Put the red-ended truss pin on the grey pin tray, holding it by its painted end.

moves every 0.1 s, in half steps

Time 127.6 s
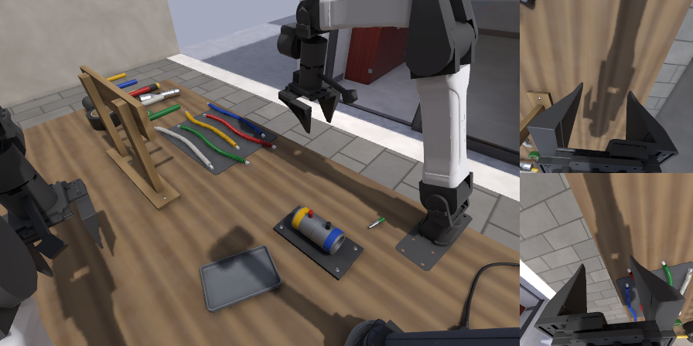C542 R532589398500600499421499439075 L416591308501600500421501438075

R500500500500500500495
R498494484504500504500
R494486460512502510489
R489476428524502516500
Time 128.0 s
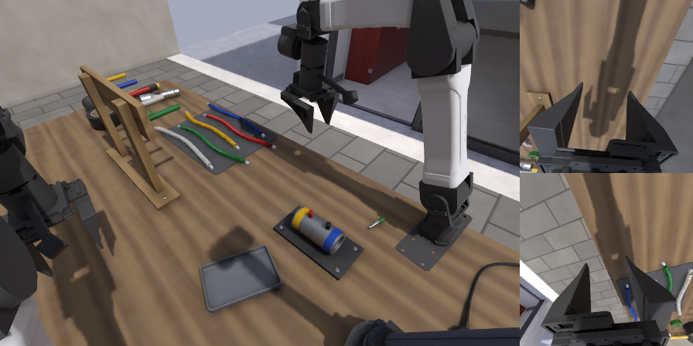C542 R532590396500600499421499439062 L416591308501600500421501438075

R483464394534504524492
R473454376546506532500
R467456370550508538492
R469468372552512540500
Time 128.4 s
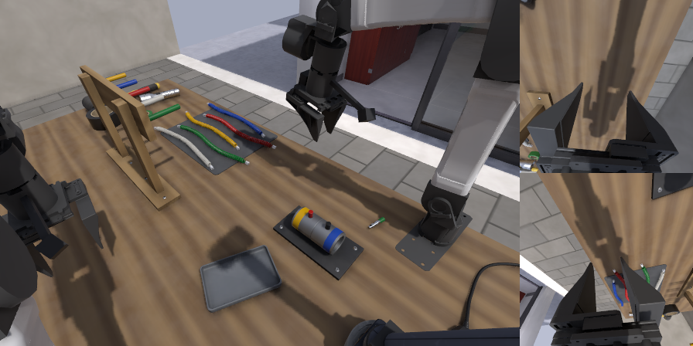C542 R530584378488598514423500436046 L416591308501600500421501438075

R469482374550516540493
R471490374550518540500
R471492374550520540492
R473492376550524542500
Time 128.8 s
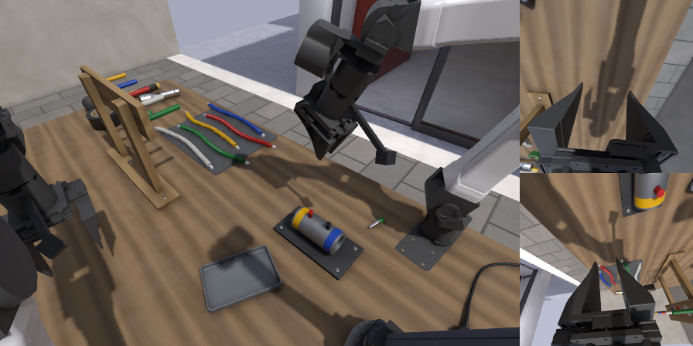C542 R528583360475592530424500435031 L416591308501600500421501438075

R475496378550526542500
R477502382550530542500
R477510384550532544500
R477520400548534542500
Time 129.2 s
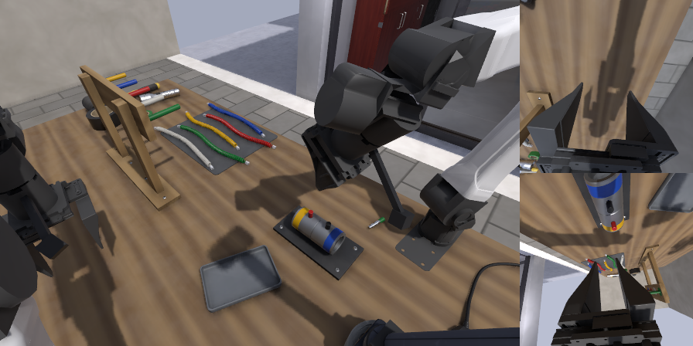C542 R523582337458578547425500434031 L416591308501600500421501438075

R479534424544532538500
R484542460536532530500
R488538496528528524500
R490530520
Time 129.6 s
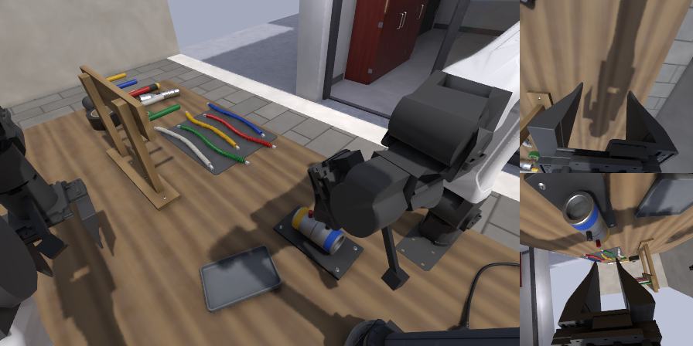C542 R520588328456566561419500441031 L416591308501600500421501438075

R492522526
R492518522
hold
hold
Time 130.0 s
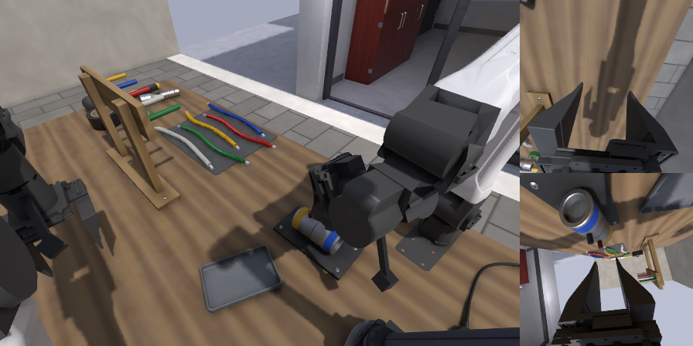C542 R520589330456562565417499445031 L416591308501600500421501438075

hold
hold
hold
hold
R496522520506502500500
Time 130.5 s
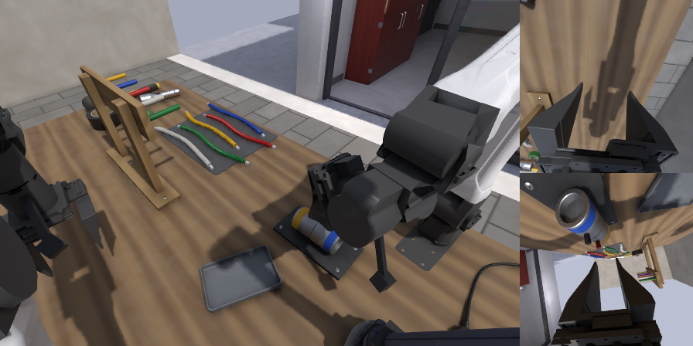C542 R519589330456562565417498445031 L416591308501600500421501438075

R494536530
R490550540508502498500
R488554544510500498500
R484546540
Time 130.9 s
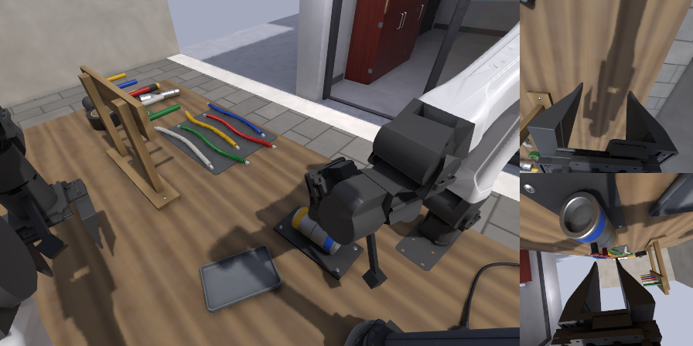C542 R520596335459562567416502446031 L416591308501600500421501438075

R482536532
R482524526506498504500
R484514520
hold
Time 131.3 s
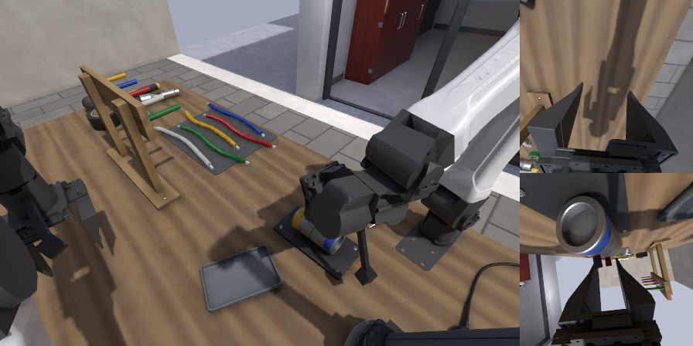C542 R518599338458561568416502446031 L416591308501600500421501438075

hold
hold
R498502508
hold
hold
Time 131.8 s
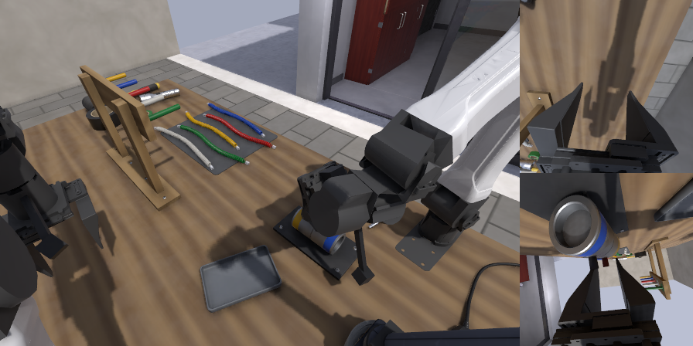C542 R517599338457560567416501445031 L416591308501600500421501438075

R502502510504500500469
hold
hold
hold
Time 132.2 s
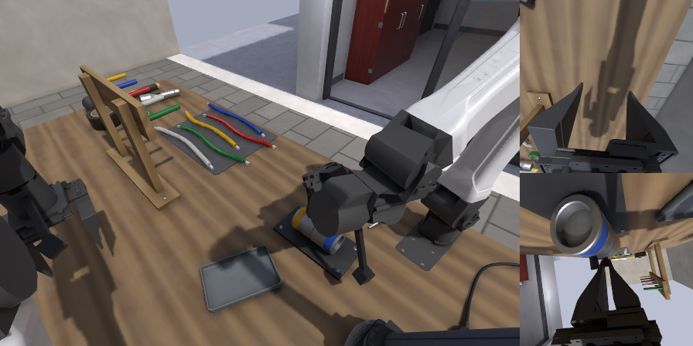C542 R518599338457560567417502445008 L416591308501600500421501438075

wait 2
R500488508
R500474508
R498460510
R498442510
R496422508
R494402508
R486402502496504500500
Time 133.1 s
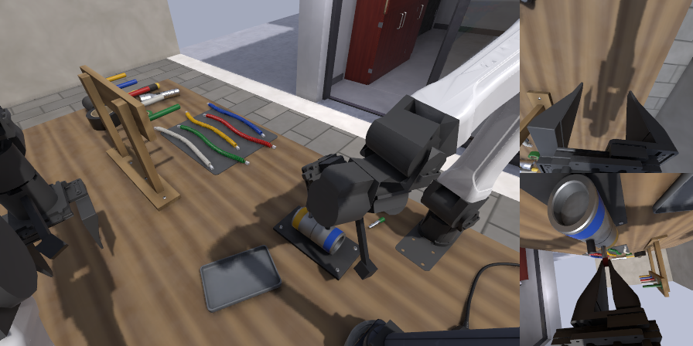C542 R517595338458561567417503445008 L416591308501600500421501438075

R480424496486508496500
R468450486472510490500
R462476476460512480500
R458500466452512474500
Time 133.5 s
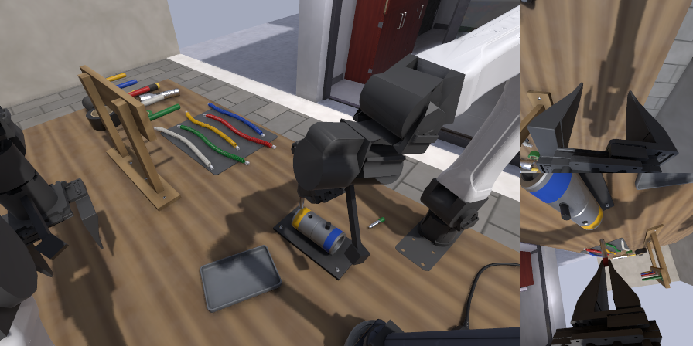C542 R512584337461566564414498449008 L416591308501600500421501438075

R456514456446510470500
R454520450442510470500
R452522444440510473500
R452524442438512473500
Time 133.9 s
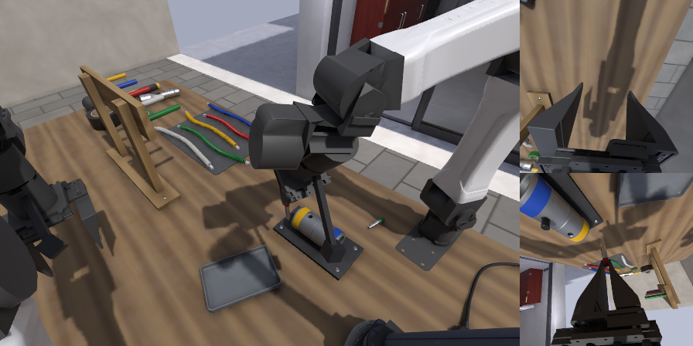C542 R505586333472582550411497455008 L416591308501600500421501438075

R451524440436512473500
R453524440436512475500
R453524440436514475500
R456524442436514475500
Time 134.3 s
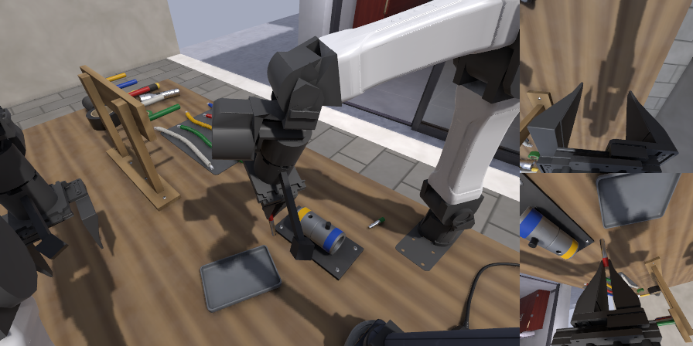C542 R498589328481593532409496459008 L416591308501600500421501438075

R456526442436514475500
R456528444436516475500
R456530444436516475500
R456532446436516475500
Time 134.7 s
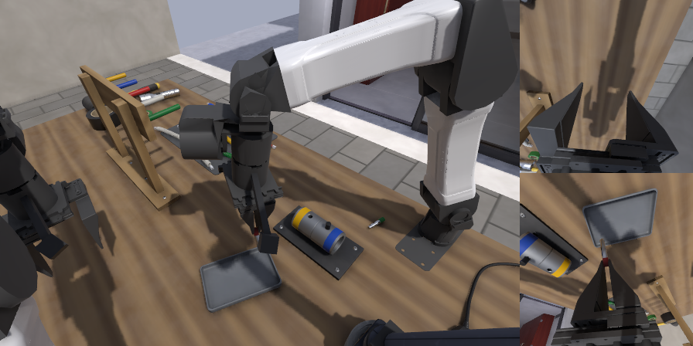C542 R491593322492599509406495466008 L416591308501600500421501438075

R456534446438516475500
R456536446438516475500
R460536448438516475500
R466536452440516477500
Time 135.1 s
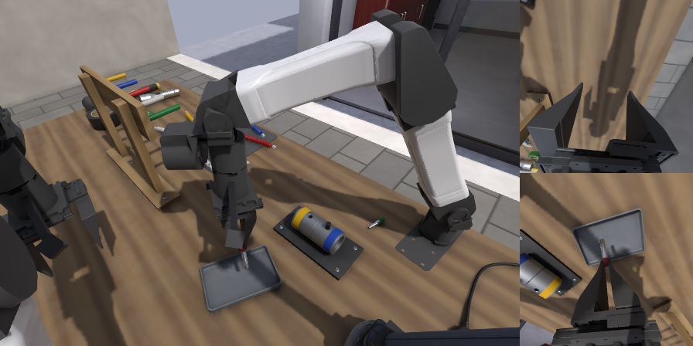C542 R484599317503599483404498473008 L416591308501600500421501438075

R472536458446516478500
R480536468458512484500
R484534476470510488500
R488528484480506494500
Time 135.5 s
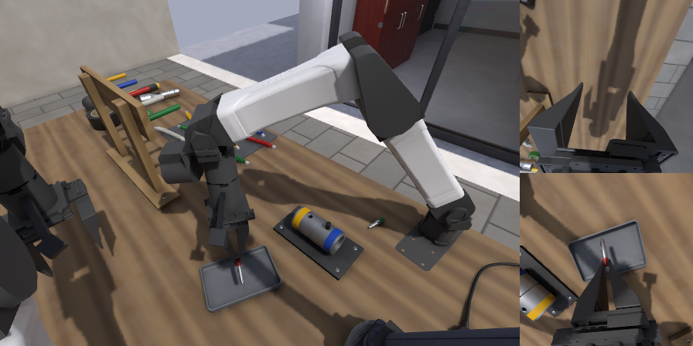C542 R483604313510594466403502478008 L416591308501600500421501438075

R488522490
hold
hold
hold
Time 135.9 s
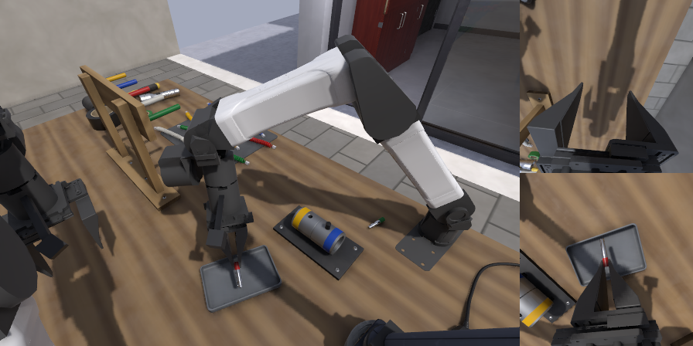C542 R482605312509593464402501478008 L416591308501600500421501438075

hold
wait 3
R498528502494502496500
R500542504492500496500
R502552506490500496500
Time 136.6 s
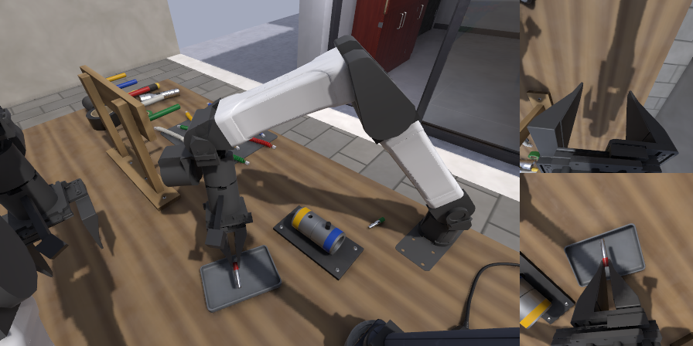C542 R481606312508593463402500478008 L416591308501600500421501438075

R504560508488500496500
R506558506488500496500
R504550504
hold
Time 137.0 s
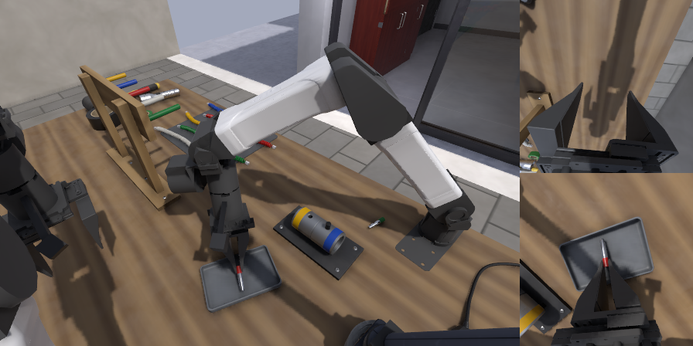C542 R482611313510591460402501478008 L416591308501600500421501438075

R500526498492498500500
hold
hold
hold
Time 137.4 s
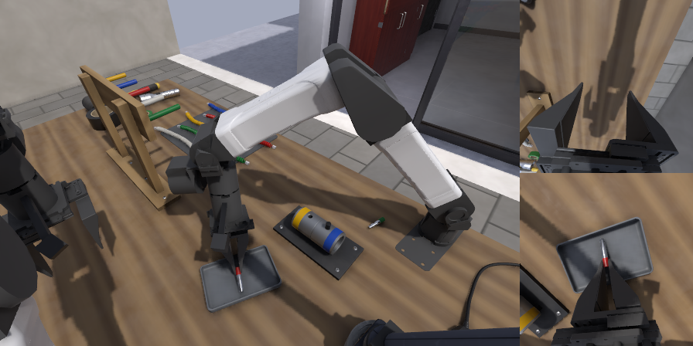C542 R482612313509591459403499478008 L416591308501600500421501438075

hold
R504518500496500496514
hold
hold
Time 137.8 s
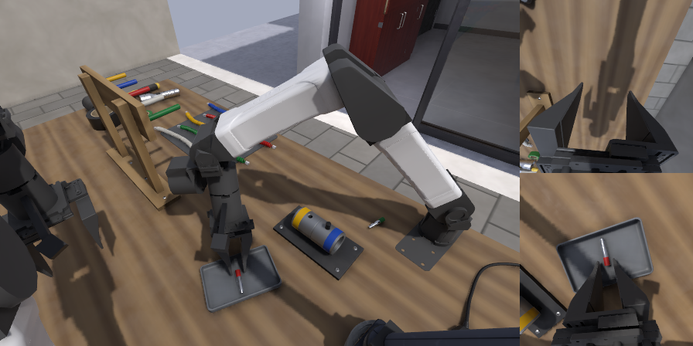C542 R482612313509591459403499478022 L416591308501600500421501438075

hold
R504514500496502496500
R504498502502506496500
R504474504510512498506
R504444504518518500500
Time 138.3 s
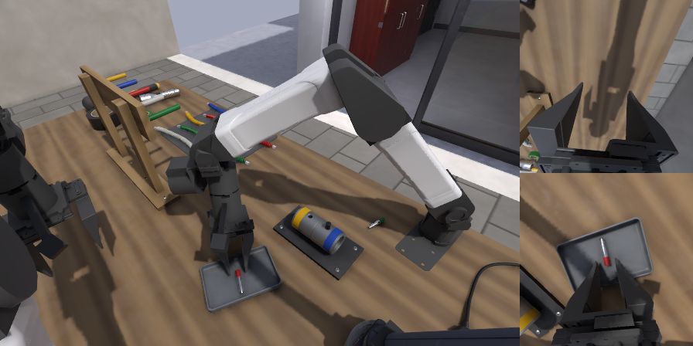C542 R482612313509591459402500478028 L416591308501600500421501438075

R502412506528524502503
R502382508536528504500
R500362506538528506500
R500366504538528504500
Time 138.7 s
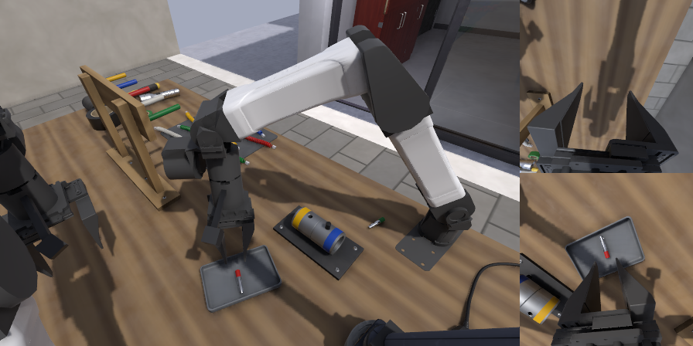C542 R482603313505595468401501487031 L416591308501600500421501438075

R500384506534526504500
R508416510526522500500
hold
hold
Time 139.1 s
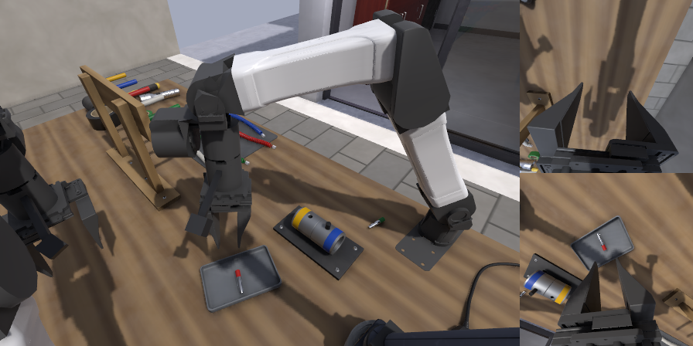C542 R480591314500598479400499496031 L416591308501600500421501438075

R510478506
hold
hold
R500478500504502504500
hold
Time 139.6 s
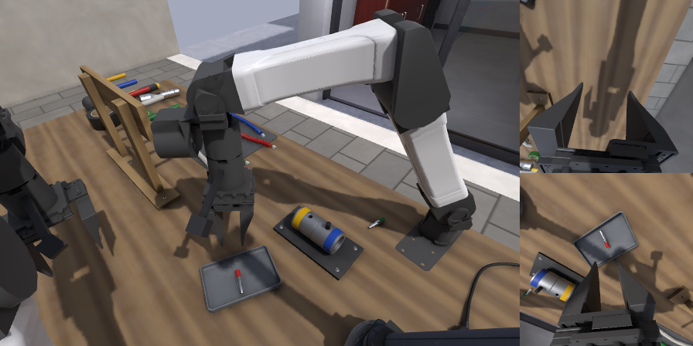C542 R482591314503598481400503498031 L416591308501600500421501438075

hold
hold
R496476498
hold
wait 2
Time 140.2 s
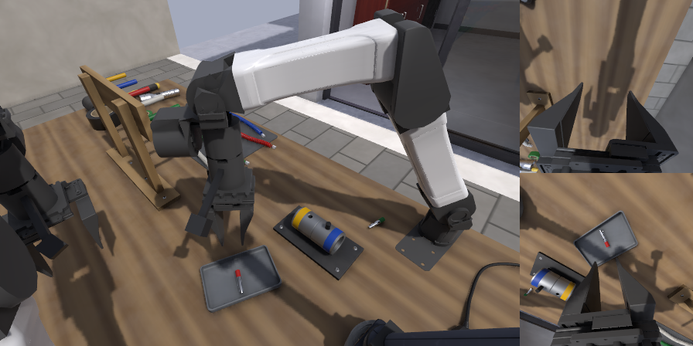C542 R482590315503598482400503499031 L416591308501600500421501438075

R498480498
hold
hold
hold
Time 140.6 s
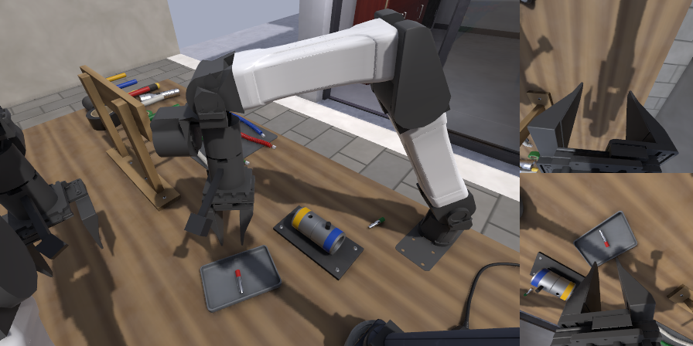C542 R482590315503598482400503499031 L416591308501600500421501438075

done
